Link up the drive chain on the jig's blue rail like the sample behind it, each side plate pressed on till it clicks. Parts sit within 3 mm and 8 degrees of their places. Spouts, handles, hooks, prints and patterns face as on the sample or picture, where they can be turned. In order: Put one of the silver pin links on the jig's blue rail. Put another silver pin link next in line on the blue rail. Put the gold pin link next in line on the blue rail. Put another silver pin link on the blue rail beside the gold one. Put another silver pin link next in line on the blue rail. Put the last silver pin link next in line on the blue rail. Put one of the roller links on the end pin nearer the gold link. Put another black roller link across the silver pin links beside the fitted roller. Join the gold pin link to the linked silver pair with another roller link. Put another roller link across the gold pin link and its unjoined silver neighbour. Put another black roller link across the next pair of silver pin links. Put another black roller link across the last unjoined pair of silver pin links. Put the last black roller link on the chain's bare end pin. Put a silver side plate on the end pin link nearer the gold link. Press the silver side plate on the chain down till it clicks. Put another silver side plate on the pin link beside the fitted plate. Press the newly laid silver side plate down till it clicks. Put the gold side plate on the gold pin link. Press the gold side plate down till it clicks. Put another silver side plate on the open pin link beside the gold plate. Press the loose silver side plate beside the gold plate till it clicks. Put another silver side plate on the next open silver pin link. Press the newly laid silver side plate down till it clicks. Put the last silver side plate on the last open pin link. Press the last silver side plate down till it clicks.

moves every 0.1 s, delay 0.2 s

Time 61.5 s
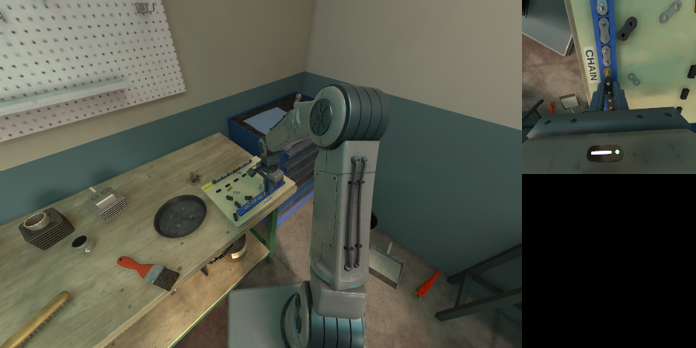C544 R506652384500600500431500573014e531535321

R500501500500500500510
R500501500500500500507
hold
hold
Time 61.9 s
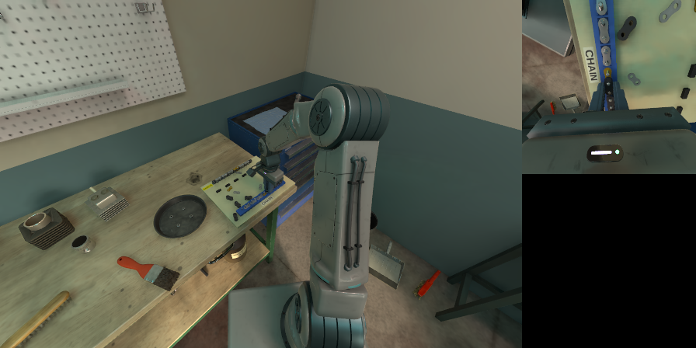C544 R506652384500600500432500573021e531535321

hold
R500497500
R500493500
R495490498500505500500
R486489495500513500500
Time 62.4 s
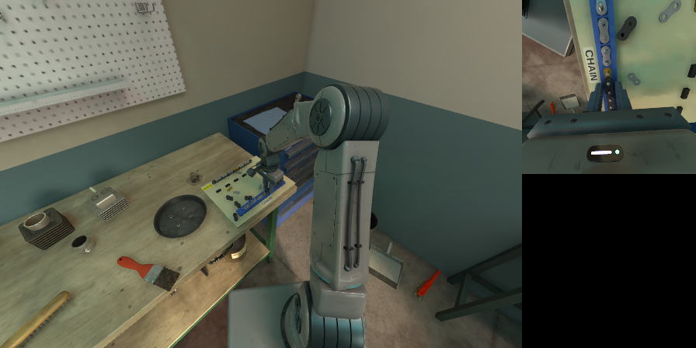C544 R506651384500600500431500573021e531535320

R476491491500522500500
R467495486500531500485
R464501485499534500500
R466505486500532500500
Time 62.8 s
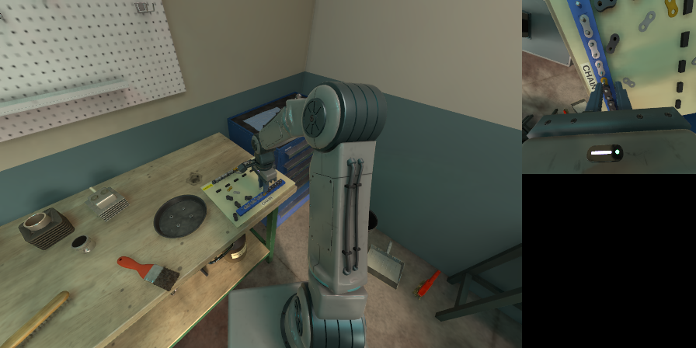C544 R497647380500600500457500590019e525533317

R475506490500525500500
R484504493500516501500
R492502497500509501500
hold
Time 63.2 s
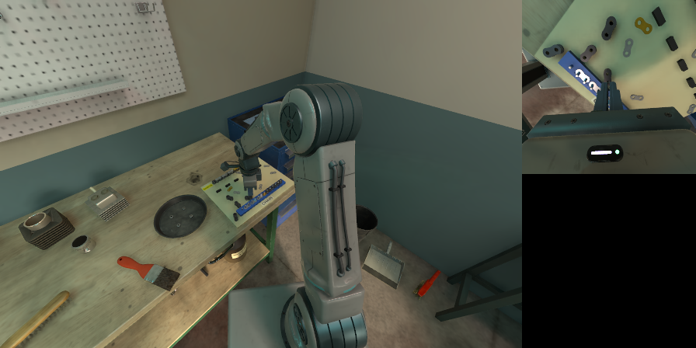C544 R486649376500600500492500600002e518533316

hold
hold
R500505500
R500509500
R500510500
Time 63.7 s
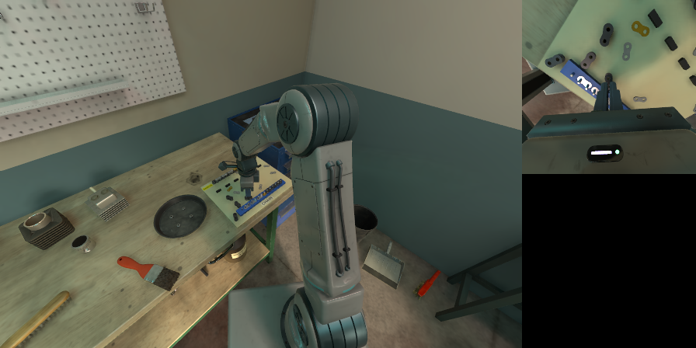C544 R485649375500600500495500600002e517533316

R500508500
R500506500
hold
R500502500
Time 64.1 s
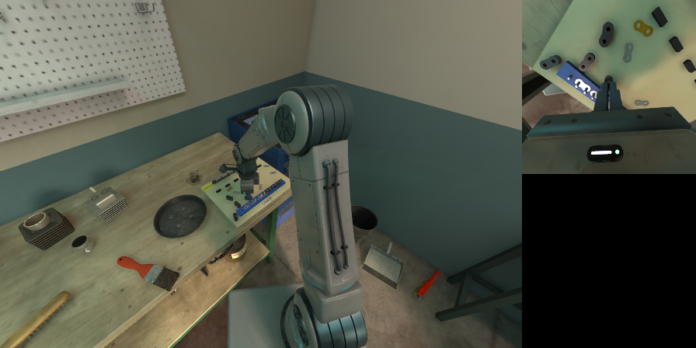C544 R485653375500600500495500600002e516535318

R499502501
R498502502
R498502503
R498502503
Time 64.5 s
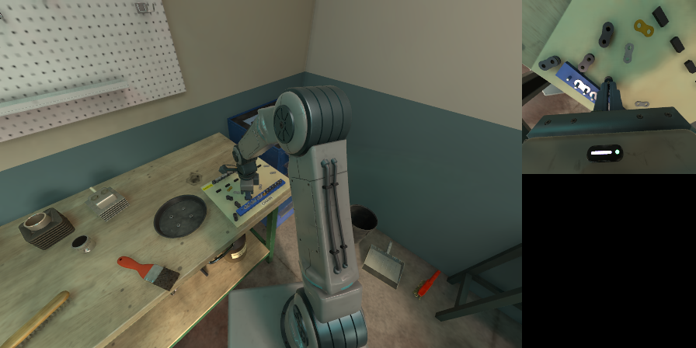C544 R484654376500600500495500600003e516535319

R498502503
R497502503
hold
R499500501
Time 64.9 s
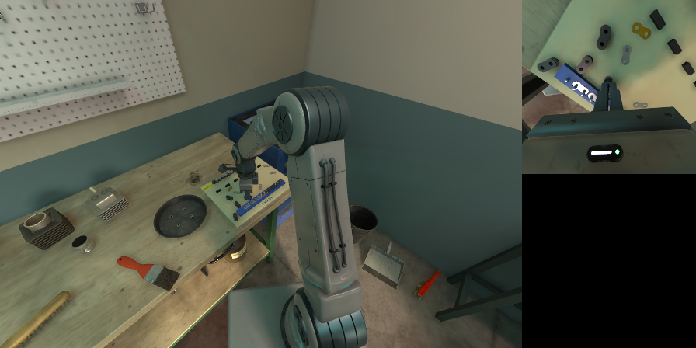C544 R484653377500600500495500600003e515535319

R499498501
R499494501
R500490500
R501490499
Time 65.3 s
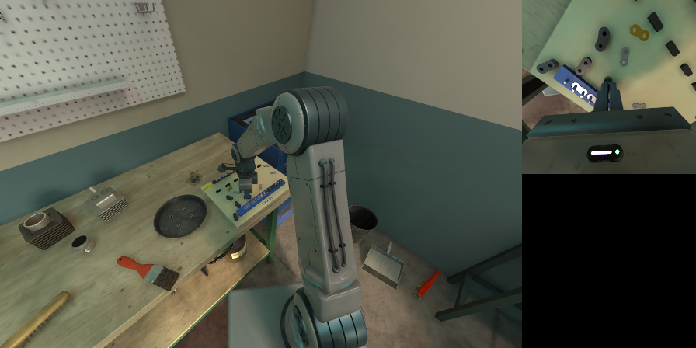C544 R483653377500600500495500600002e516535319

R502491498500500500518
hold
R501500500
hold
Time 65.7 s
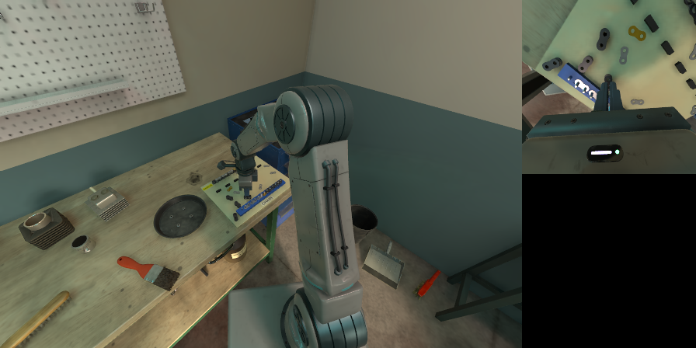C544 R484649377500600500495500600021e516534316

hold
hold
hold
hold
R500510500500497500500e502504507
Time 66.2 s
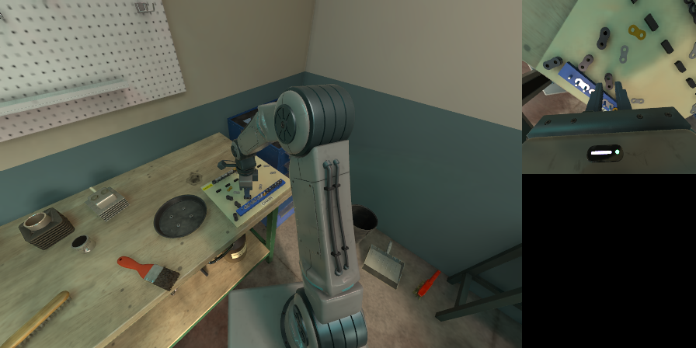C544 R484649377500600500495500600020e516534317

R500519500500495500500
R500517500500496500500
R500508500500498500479
R500502499
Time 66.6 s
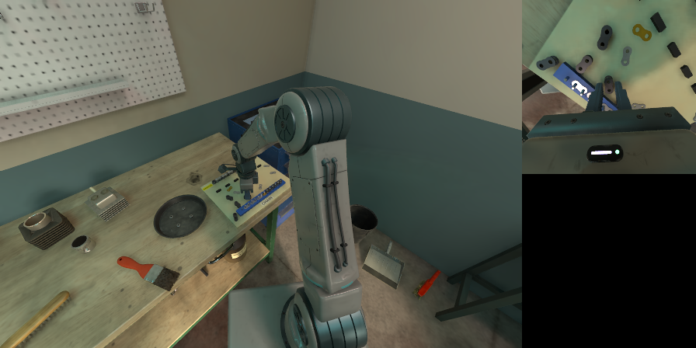C544 R484655376500600500490500600020e516536320

hold
R500501500
R500499500
R500488500
R501477500500499500500
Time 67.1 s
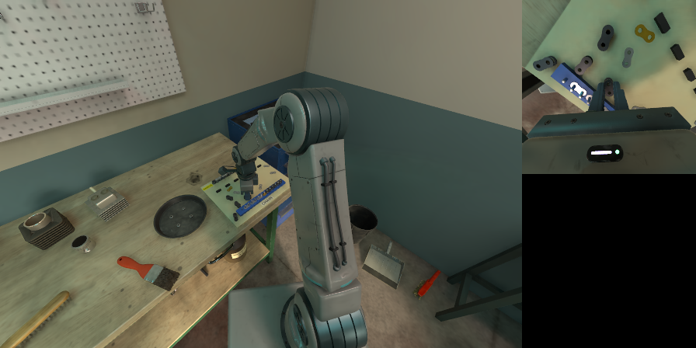C544 R484655377500600500490500599014e516536321

R507477500500493500500
R514485501500485500500
R522493502500475500500
R526497502500469500500
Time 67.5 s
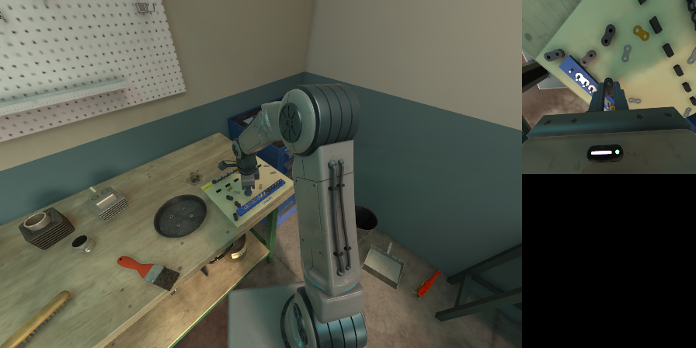C544 R487647377500600500479500598014e520533316

R527501503500469499500
R524503502500472499500
R516503501500480500500
R510502501500488500500
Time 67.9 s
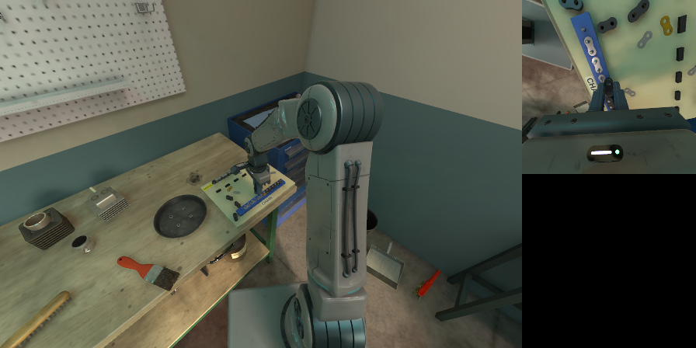C544 R497647378500600500440500580014e526532316

hold
R501501500
hold
hold
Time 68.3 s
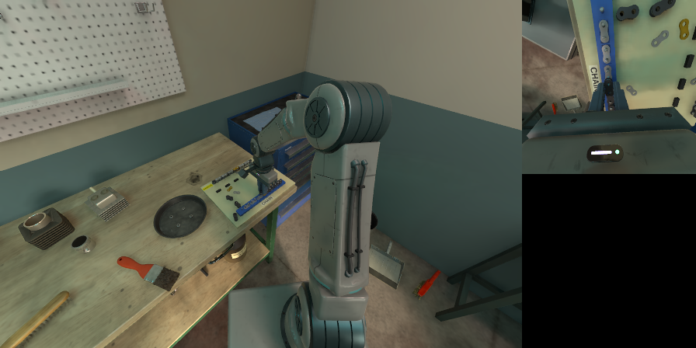C544 R500648378500600500431500573014e528532316

R500502501
R501504501
R501505500
R500506500
R500509500e503504507
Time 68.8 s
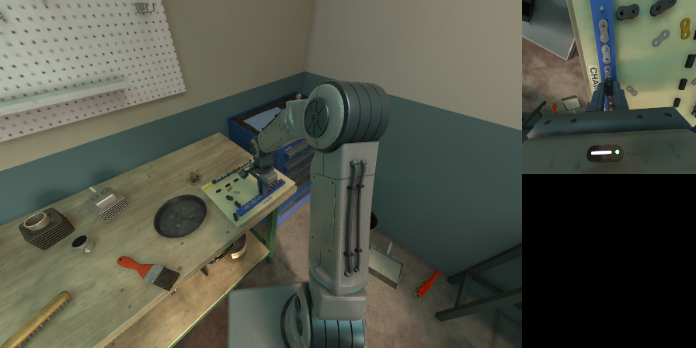C544 R500649378500600500432500573014e528533317

R500512500
R501509500
hold
hold
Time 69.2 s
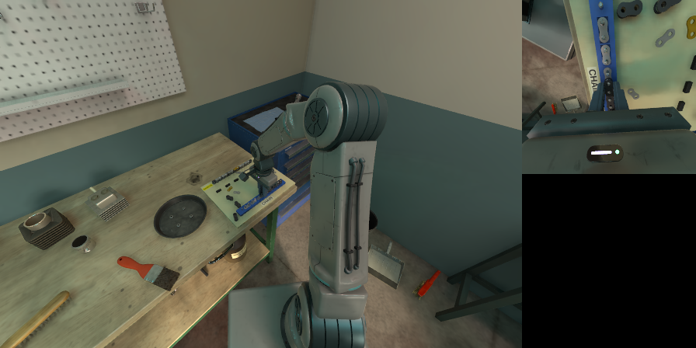C544 R500653378500600500432500573014e528534319

R500502500500500500510
R500502500500500500507
hold
hold
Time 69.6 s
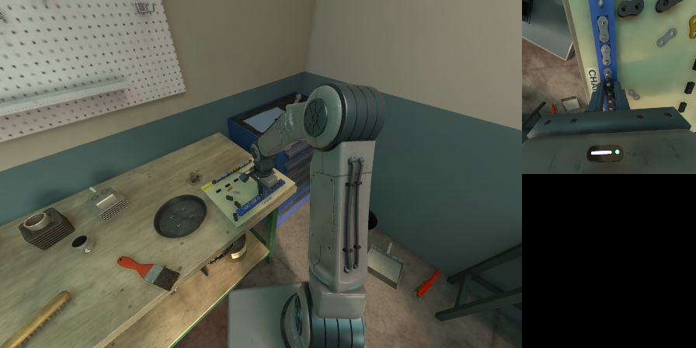C544 R500653378500600500431500573024e528534320

R500495500
R500489500
R496486499500503500500
R489488499500509500500
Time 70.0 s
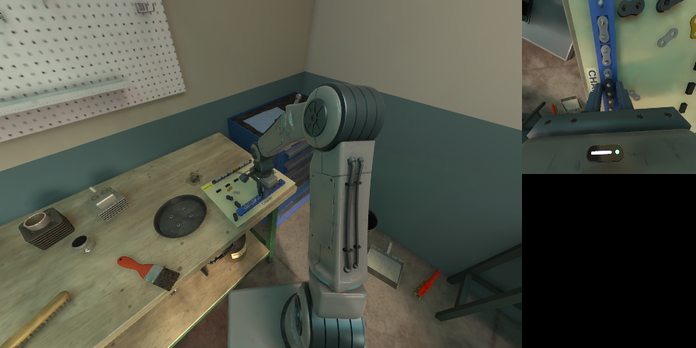C544 R500652378500600500431500573023e529534318

R480491498500519500500
R470494498500529500500
R462496497500536500500
R458500496500539500500
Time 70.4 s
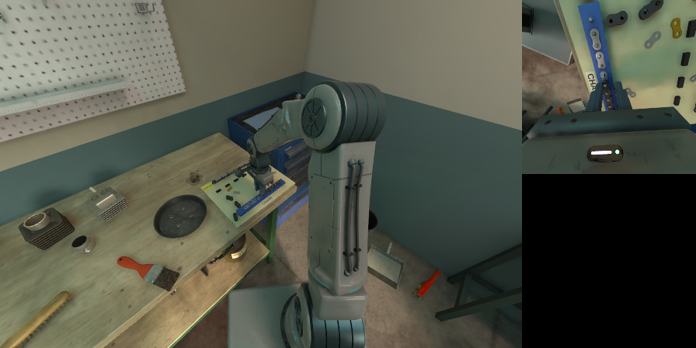C544 R494647378500600500447500585021e524533316

R457502497500540501500
R460505497500538501500
R466507497500533500500
R472506497500527500500
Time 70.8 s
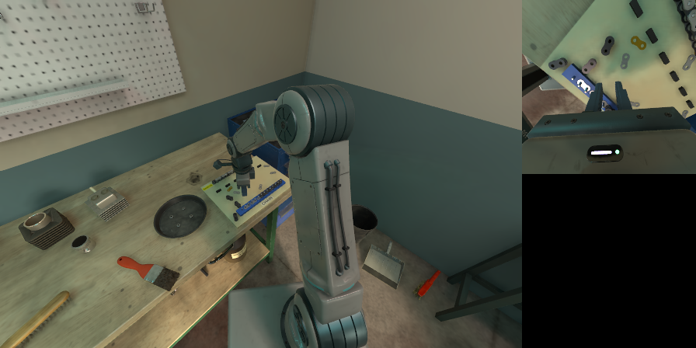C544 R476647376500600500501500600021e512535317

R480505498500520500500
R488503500500512500500
R495502500500506500500
hold
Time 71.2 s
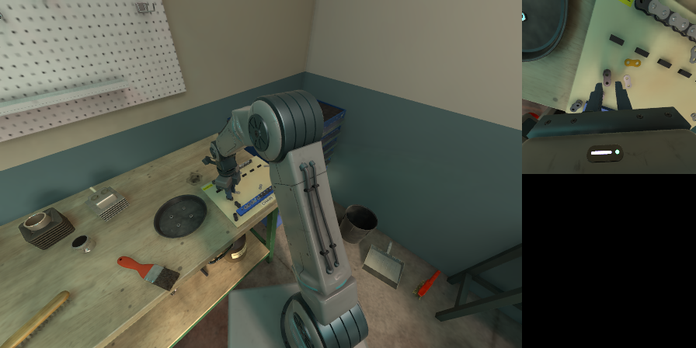C544 R466650375501600500536500593021e505537318

hold
hold
hold
R500509500
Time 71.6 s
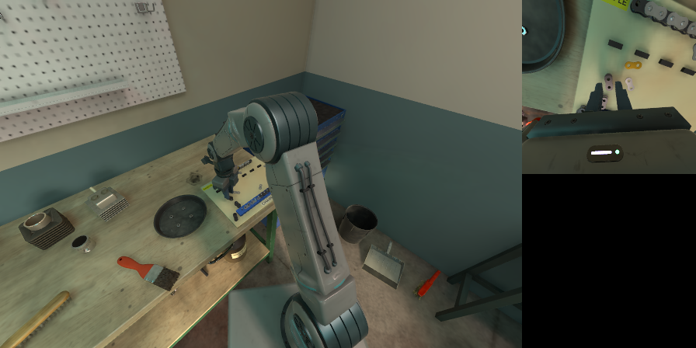C544 R465650376501600500539500592021e504537318

R500516500e500506509
R500515500e500506508
R500507500500500501479
R500502499
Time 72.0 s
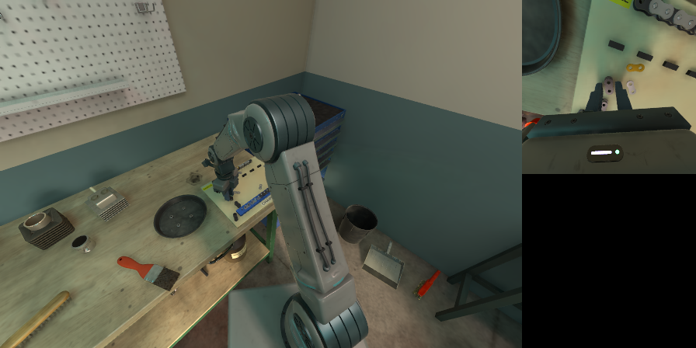C544 R465655375501600500539500592021e504539320

hold
hold
R500499500
R500488500
R501477500500499500500
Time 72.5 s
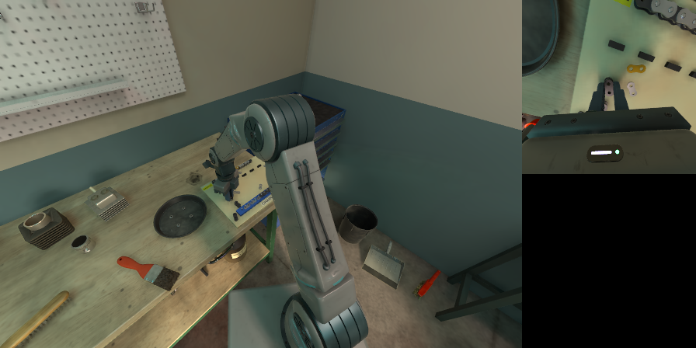C544 R465655375500600500539500592014e504539320

R506477499500493500500
R512485499500486500500
R521492498500476499500
R528494497500468499500
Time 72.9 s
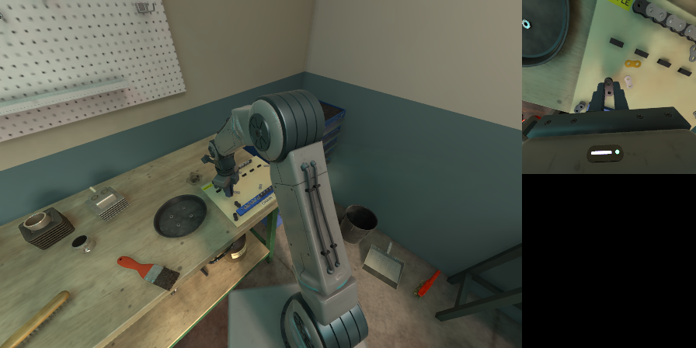C544 R467647375500600500529500596014e508536317

R534496496500462500500
R535499496500460500500
R534502496500461500500
R531503497500464500500
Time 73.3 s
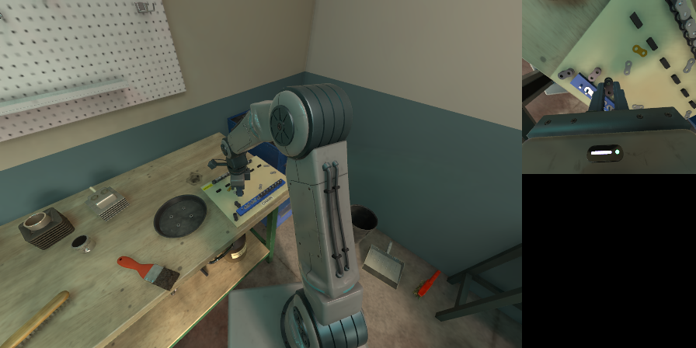C544 R480646374500600500478500597014e517532314

R526504497500470499500
R520504498500476499500e515499501
R512503499500484500500
R507502500500492500500
